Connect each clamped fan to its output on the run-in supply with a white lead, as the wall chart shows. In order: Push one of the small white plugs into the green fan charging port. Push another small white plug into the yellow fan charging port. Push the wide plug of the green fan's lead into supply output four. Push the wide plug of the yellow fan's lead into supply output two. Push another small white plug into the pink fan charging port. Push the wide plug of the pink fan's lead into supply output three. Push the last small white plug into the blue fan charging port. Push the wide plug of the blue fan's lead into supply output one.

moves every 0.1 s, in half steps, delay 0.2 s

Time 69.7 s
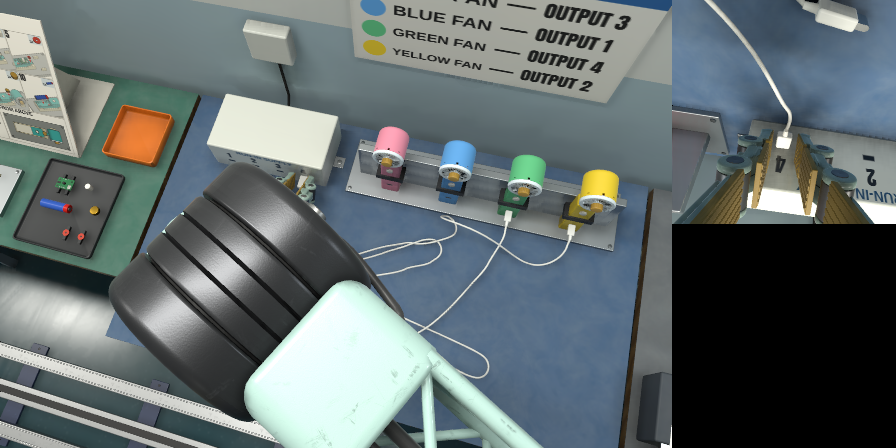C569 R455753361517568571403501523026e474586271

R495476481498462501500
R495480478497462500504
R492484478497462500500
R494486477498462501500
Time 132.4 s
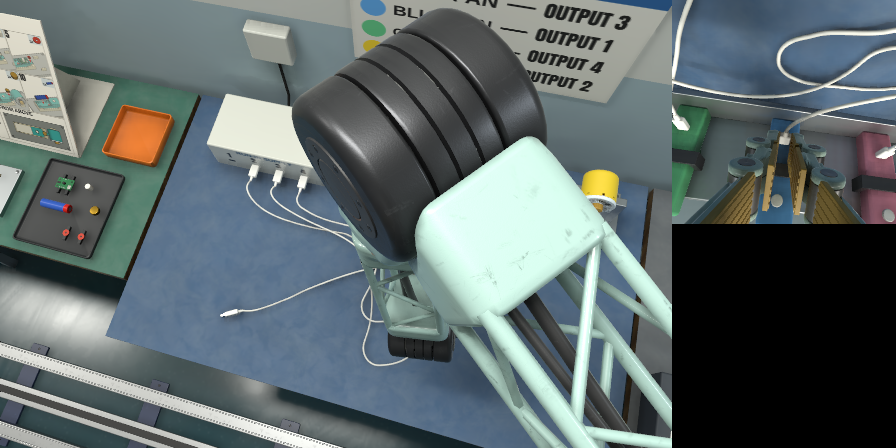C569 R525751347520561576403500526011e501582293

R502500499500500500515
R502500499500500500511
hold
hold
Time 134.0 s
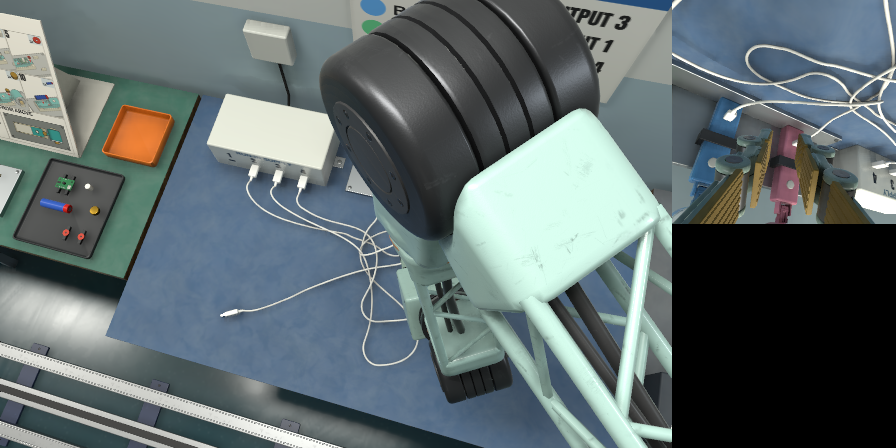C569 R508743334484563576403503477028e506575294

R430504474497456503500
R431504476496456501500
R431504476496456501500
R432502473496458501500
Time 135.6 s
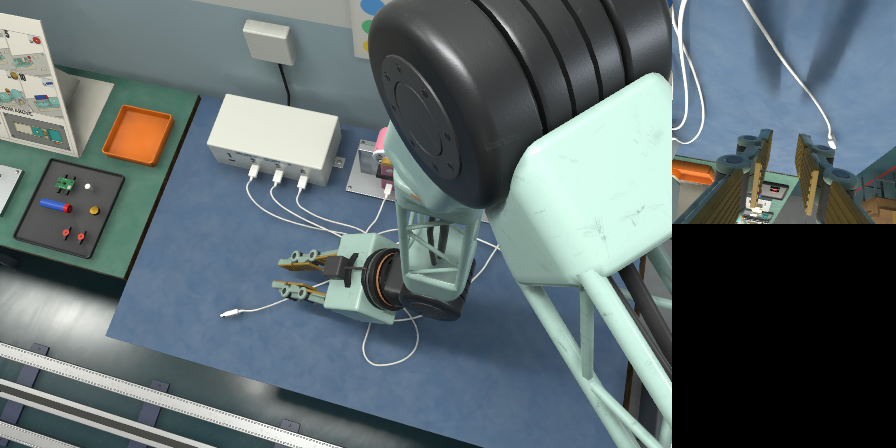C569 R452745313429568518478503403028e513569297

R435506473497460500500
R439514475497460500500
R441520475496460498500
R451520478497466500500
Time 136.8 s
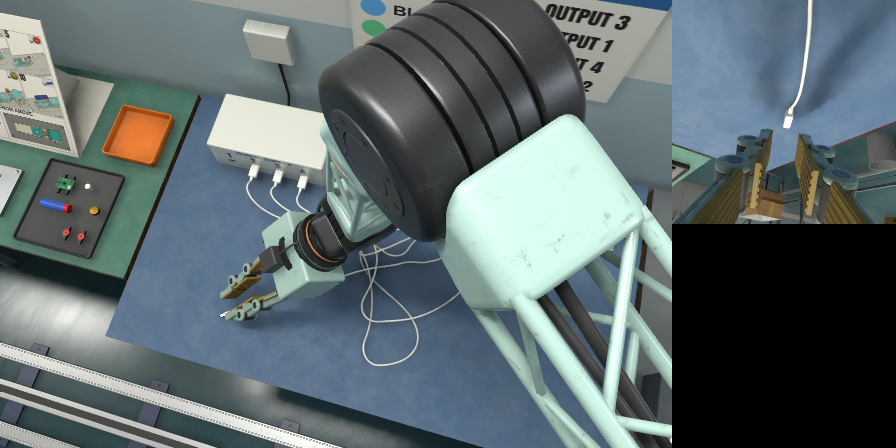C569 R429750304431569479529500404028e505578295

R497500500
hold
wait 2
R488508510500504500500
R477516519500508500500
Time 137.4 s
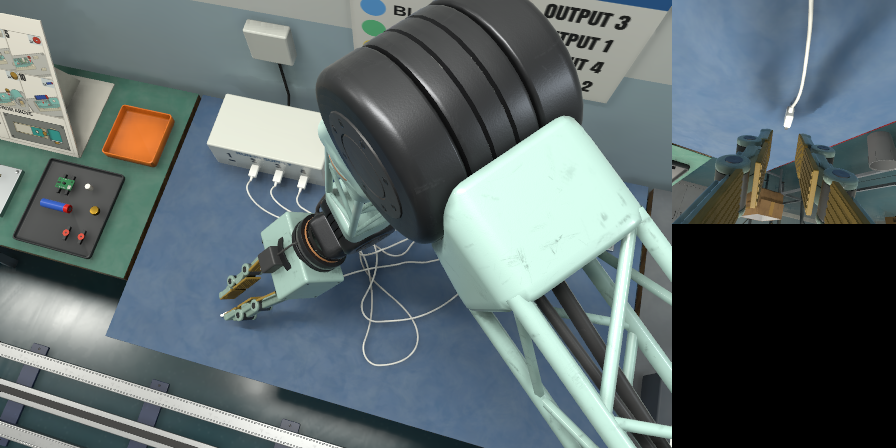C569 R429750304431569479529500404028e505578295

R474522519500508500500
R483520514502506499500
R492520506
R495518504
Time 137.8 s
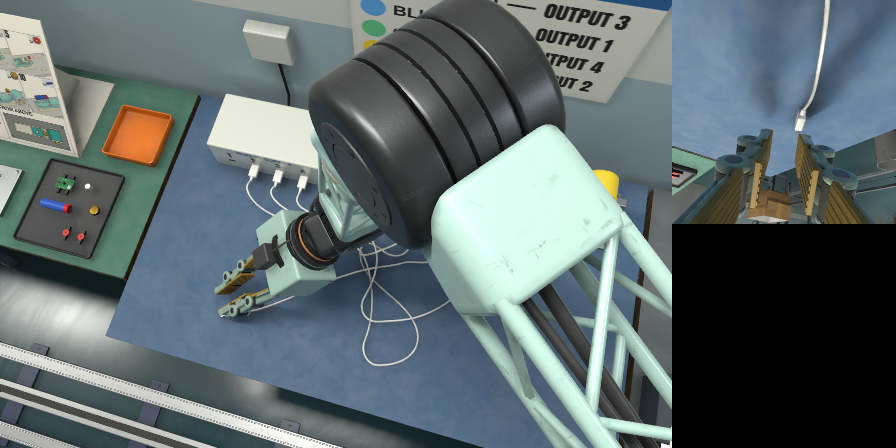C569 R425753307430569481525499403028e503581295

R498512501
hold
hold
hold
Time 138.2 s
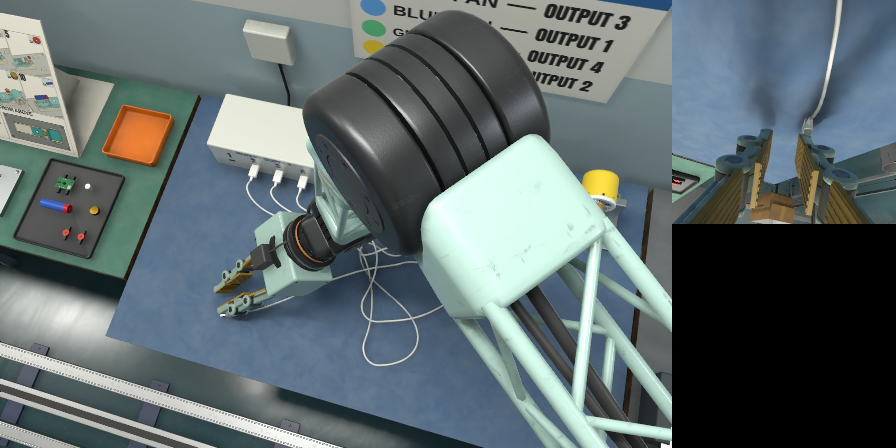C569 R424756308430570483524500403028e502584295

hold
R502502499
R502502493
R504500486
R505500483
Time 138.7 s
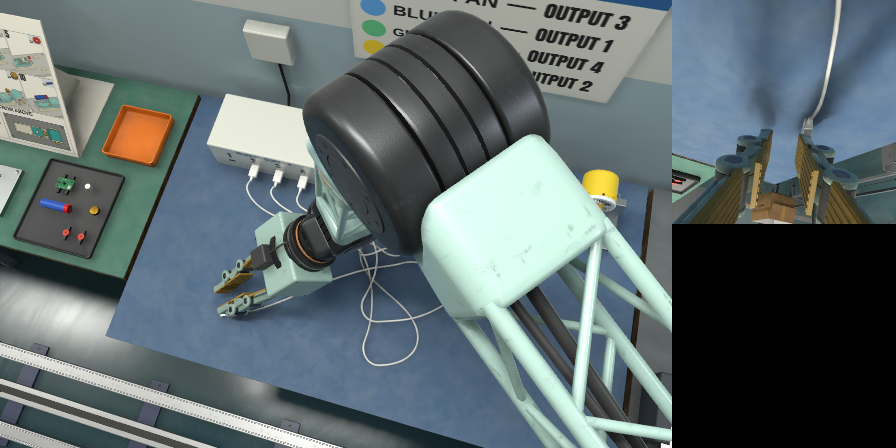C569 R424756308430570483524500403028e502584295

R505504483500500500500
R505508483
R505510483
R503512487
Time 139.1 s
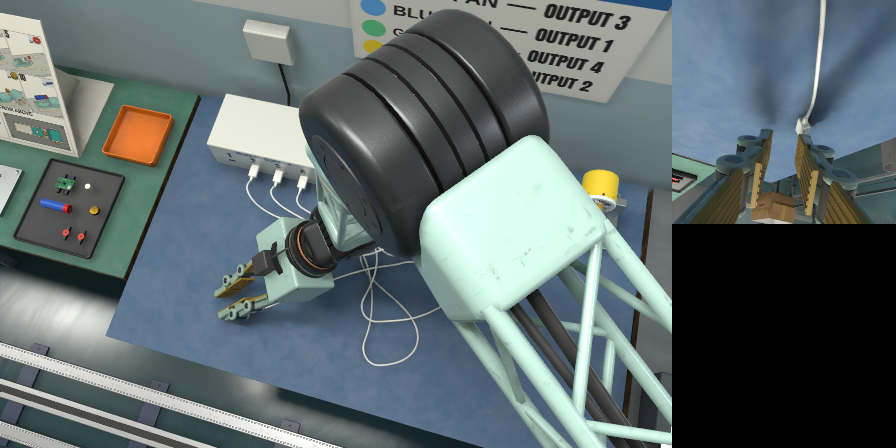C569 R425756305430569483523500403028e502583294

R504512489
R513508487
R523502484
R520504489
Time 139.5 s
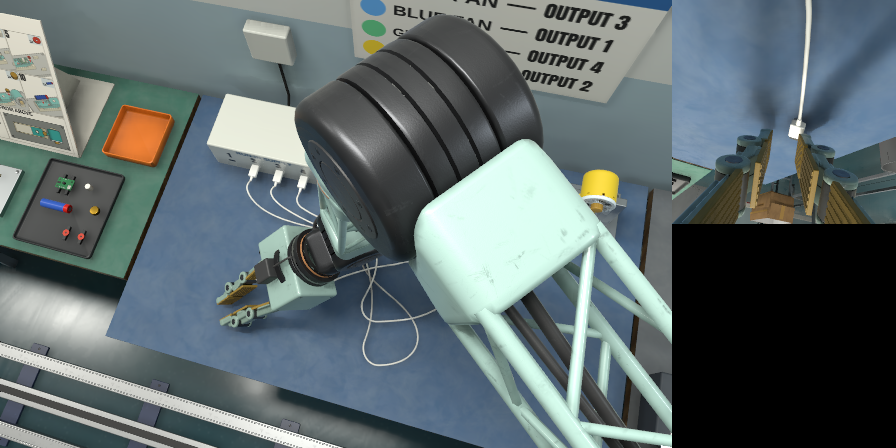C569 R425758303430569483523500403028e501584294

R506506498500500500488
R499508498
R499506498
R500506497
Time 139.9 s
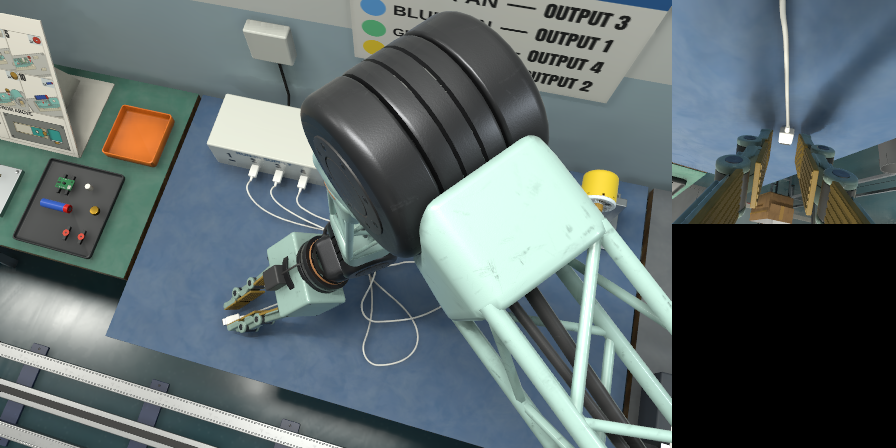C569 R428758301430569484523500403028e502584295

R499508498
R500506500
R500504500
R500502500
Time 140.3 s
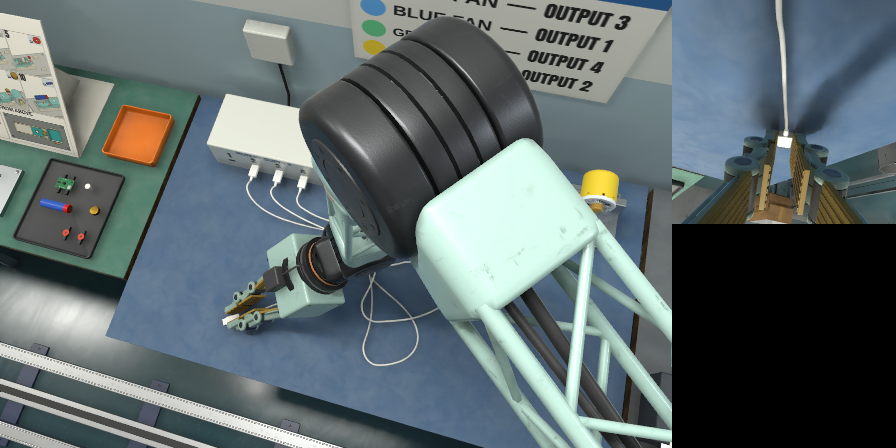C569 R428760300430569483523500403016e501586295

R500502500500500500492
R500502500500500500492
R500502500500500500492
hold
hold
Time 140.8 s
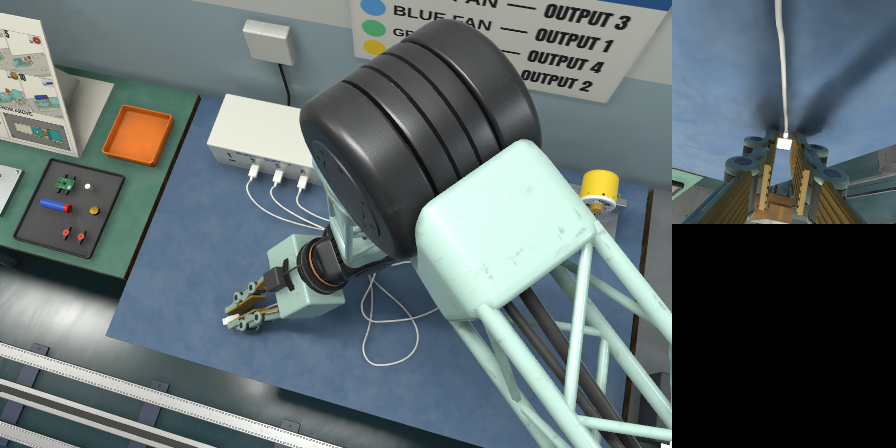C569 R428760300430569483523500403016e501586295

hold
R500488500500510500500
R498472501500522500500
R498460504502530499500
R498458507502534499500
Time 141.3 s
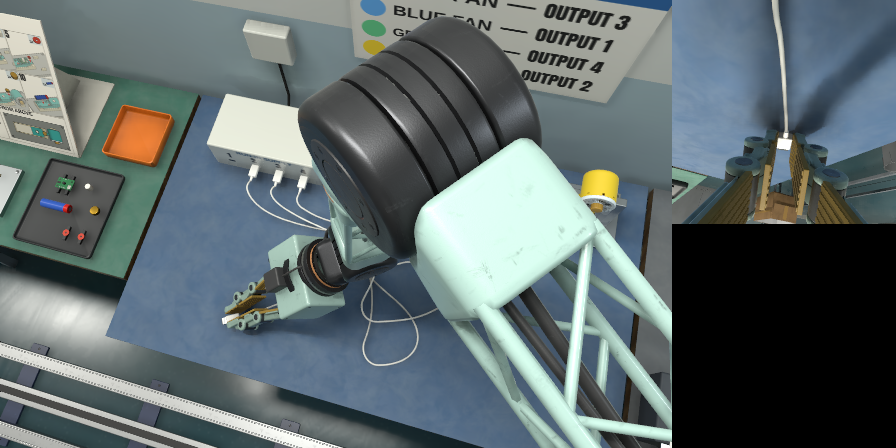C569 R428759300429569486519500402015e501585295

R496460514502538499500
R494464521502538499500
R493472529502538499500
R491478536500540500500
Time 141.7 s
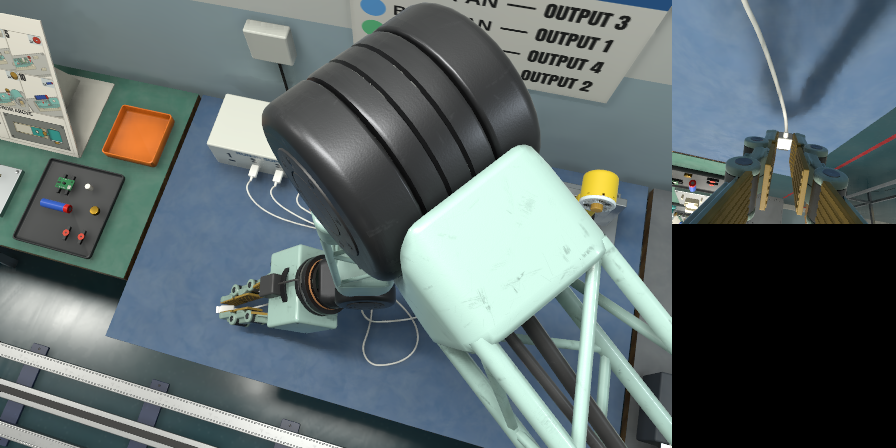C569 R428750302428569504494500400015e498575289

R487482544502540499500
R487486547503540497500
R485490548503540497500
R486492550504542499500
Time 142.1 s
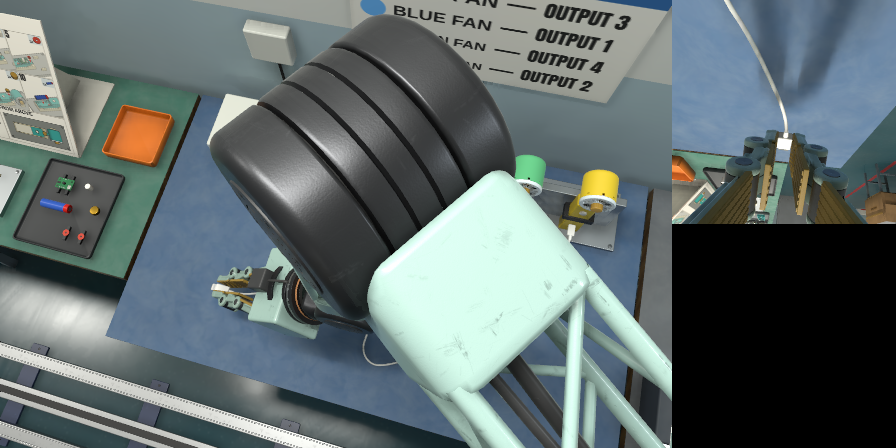C569 R426746310431569522468499405015e493570283

R486492550504542499500
R486492550504542499500
R485494548503542497500
R486498550503542497500
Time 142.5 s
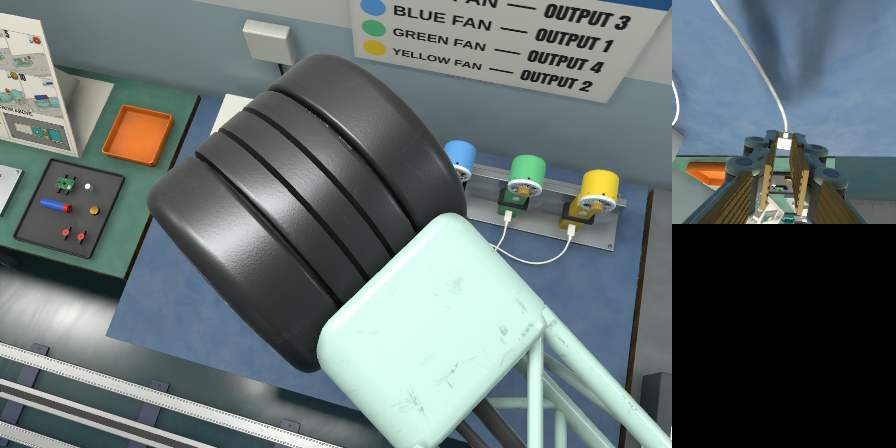C569 R423744321440569540444499417015e486569276

R485500548503542497500
R485502548503542497500
R485504548503542497500
R487506547503542497500
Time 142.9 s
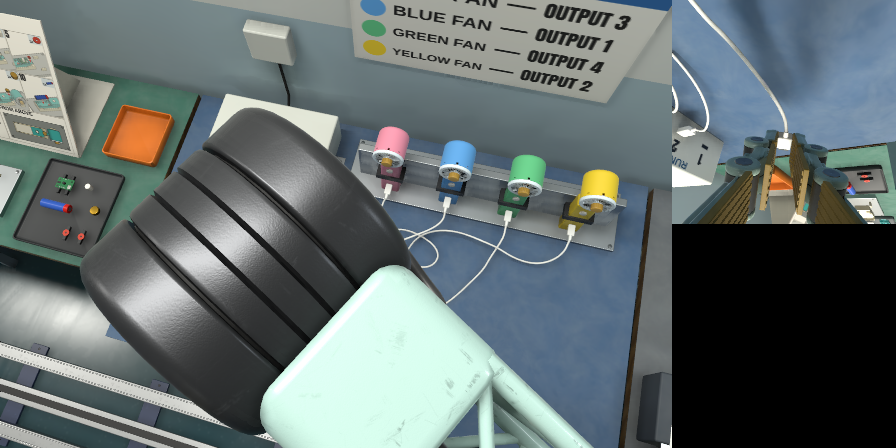C569 R421744331453569555424499435015e479569269

R487510547503542497500
R487510547504542499500
R485512548504542499500
R485514545503540497500
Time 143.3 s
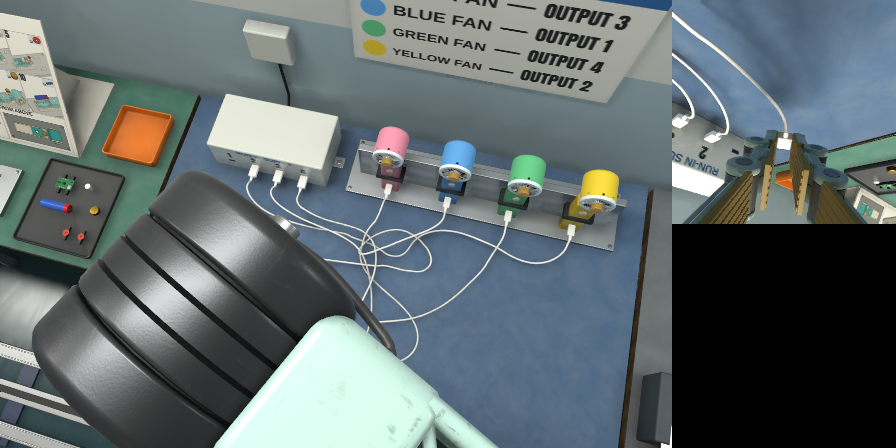C569 R418745341471570565409499459015e472573263

R485514545503540497500
R487514547504540499500
R492514548504538499500
R497516547503538500500
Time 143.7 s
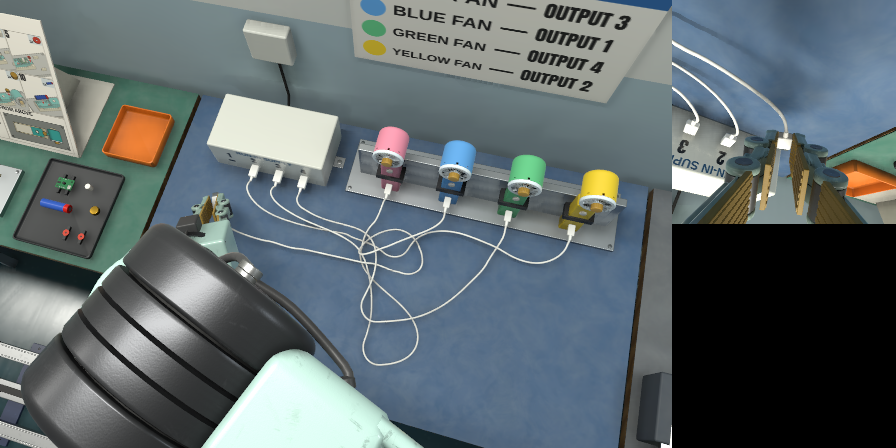C569 R416748351491570571401501487015e466582260

R499514547503538500500
R503516544503536500500
R503514539503530500500
R504510530504522502500
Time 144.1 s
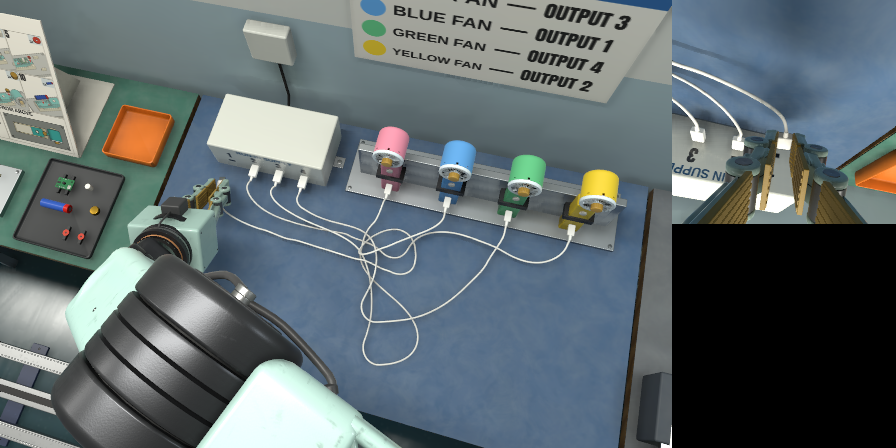C569 R415751360512570571401501515015e462595259

R504504517
R502502506503502500500
hold
hold
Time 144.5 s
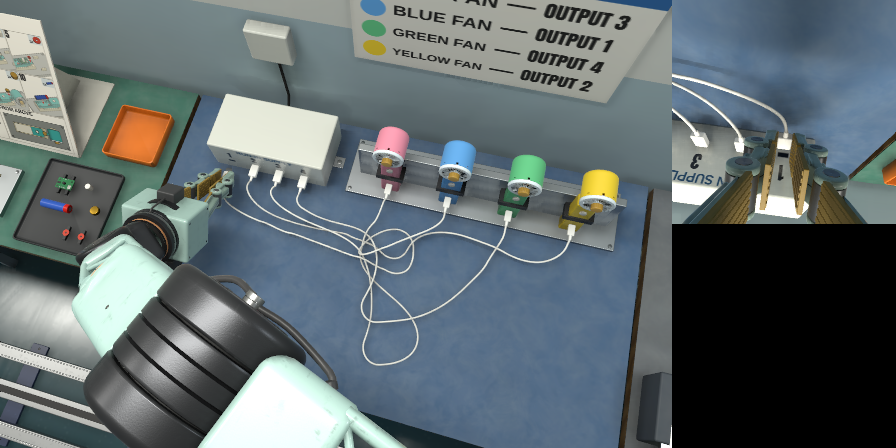C569 R417753366521569569404501528015e462606261

R500502510500502500500
R500502518
R502502522
R504500517
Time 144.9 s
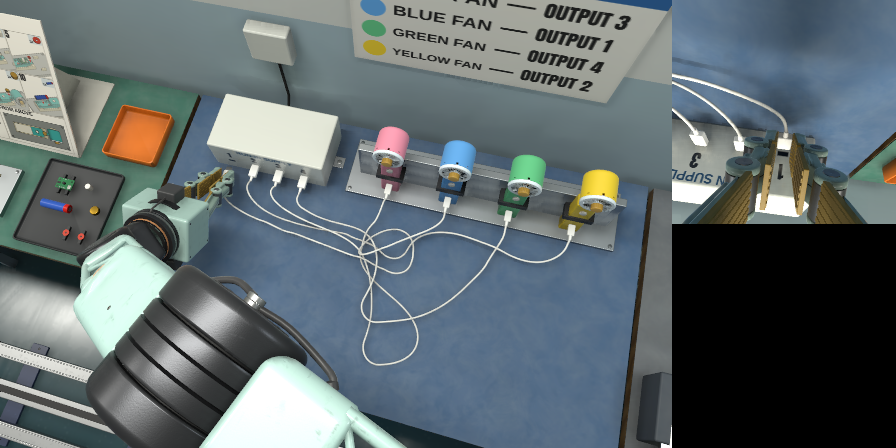C569 R416753366521569569404501529015e462607261

R504500512
R503500510
R502500509503500500500
R502498509
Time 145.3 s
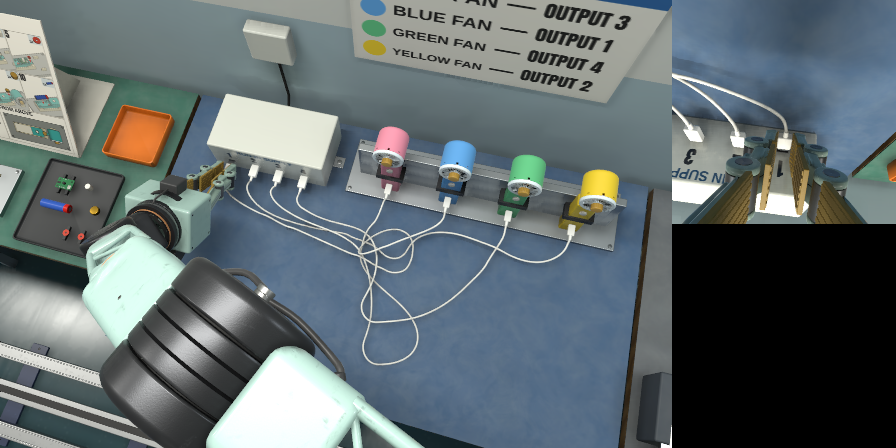C569 R417754370521569569404501529015e463609263

R502498512
R502498512
hold
hold
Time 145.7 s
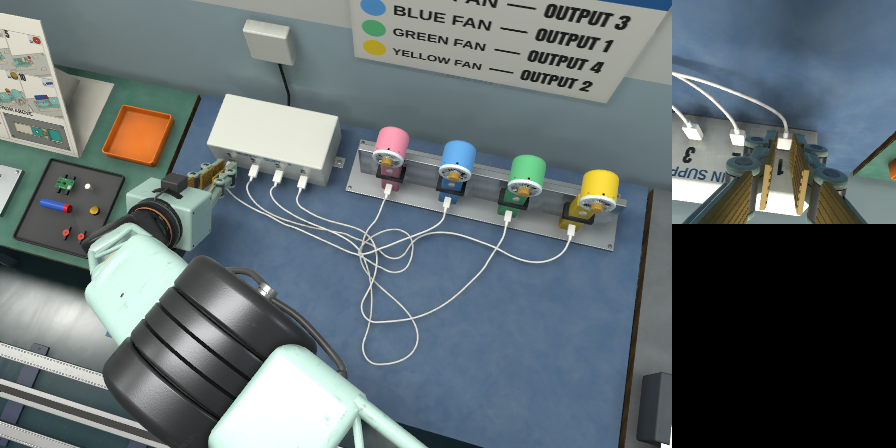C569 R417753371521569570404501529015e463609263

R502500512
R503500516
R504500517
R503500516
R503500513
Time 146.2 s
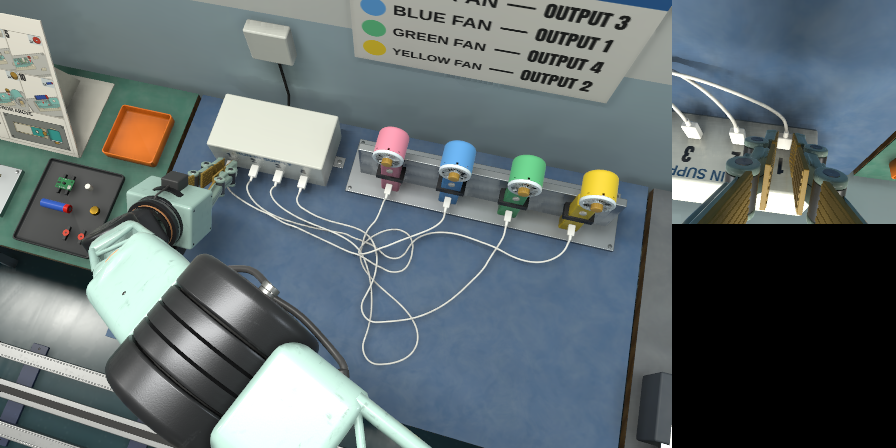C569 R418753372521569569404501529015e464609264

hold
R501500507503500500500
R500500503
R499500498
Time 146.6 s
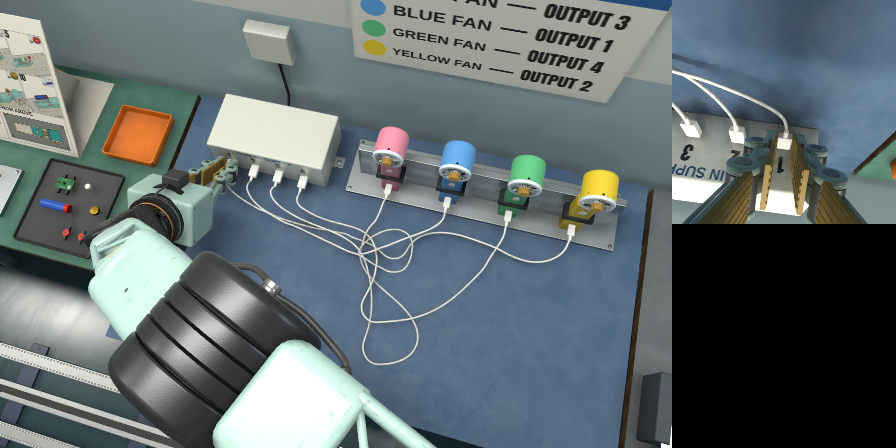C569 R418753372521569569404501529015e464609264

R499500498
hold
hold
hold
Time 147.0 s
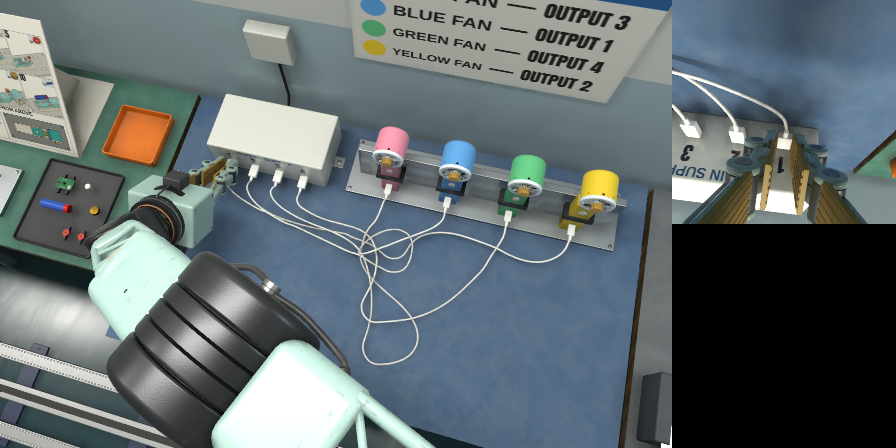C569 R418753372521568570404500529015e464609264

R500500500500500500514
R500500500497500500511
hold
R500500500500500500500
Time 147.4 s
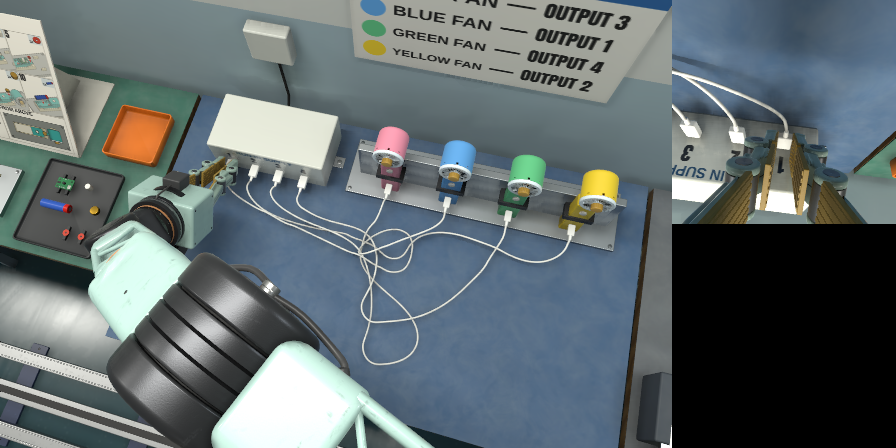C569 R418753372521568570404500529015e464609264

R497496497
R495476484498500501500
R489452465494500502524
R484432446490502503500
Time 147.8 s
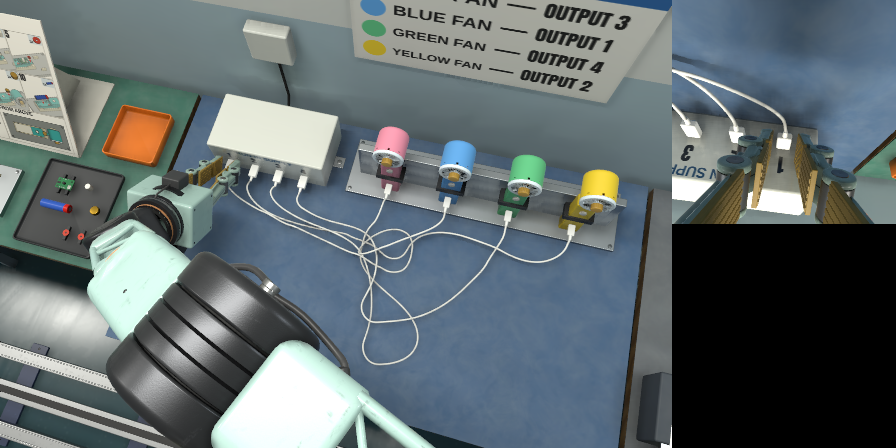C569 R417753372521569570404500529026e464609264

R483428434484502503500
R480426428484502503500
R481426425484502503500
R481430423484504503500
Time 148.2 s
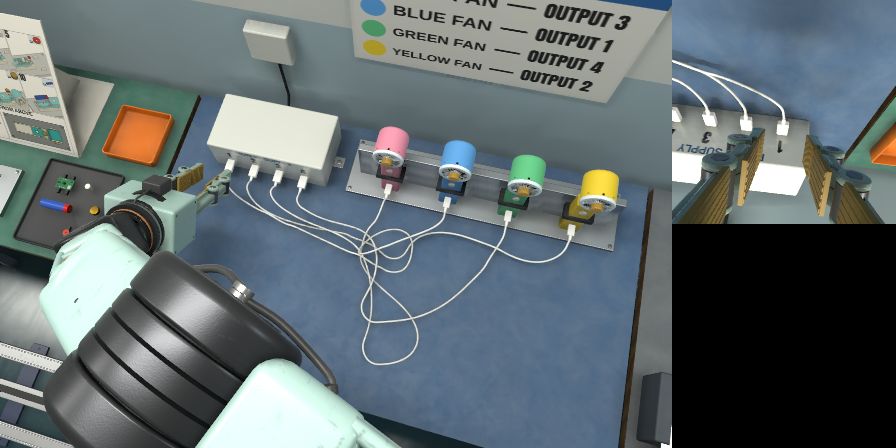C569 R414740360518573565404499528050e463593259

R482434427483504501500
R486444439484504500500
R489458455487502500500
R494480477
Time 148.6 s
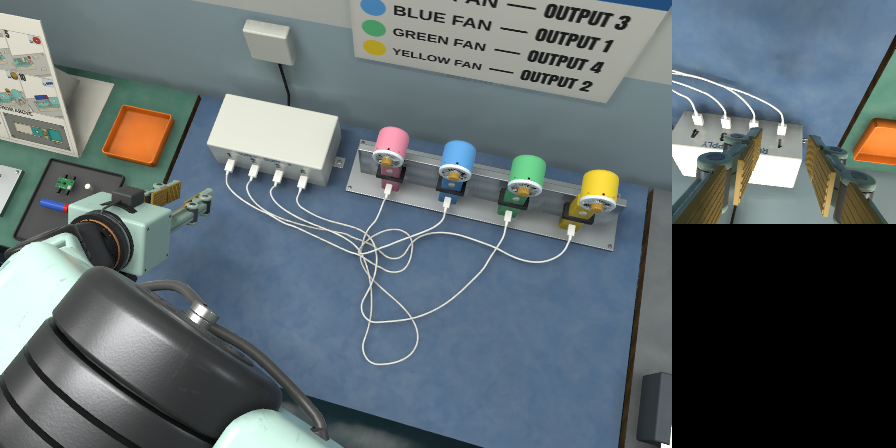C569 R410725345516579559404499528050e463574251

hold
R500500500497502500500
hold
hold
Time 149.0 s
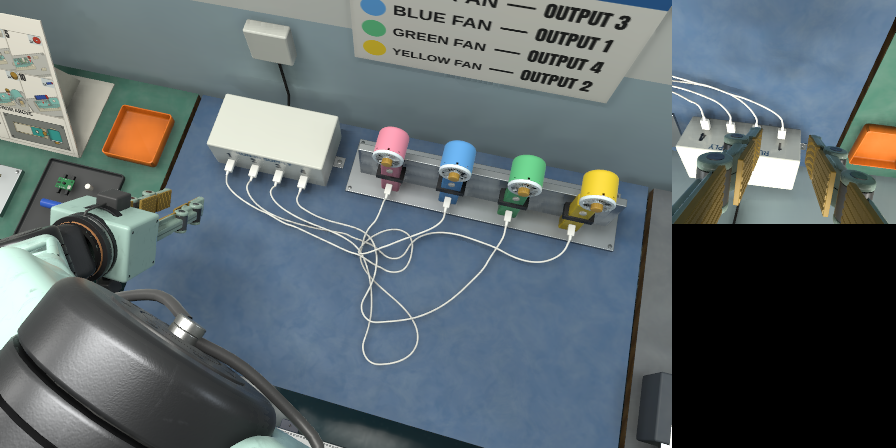C569 R408721341517582556404500529050e464568248

hold
hold
hold
hold
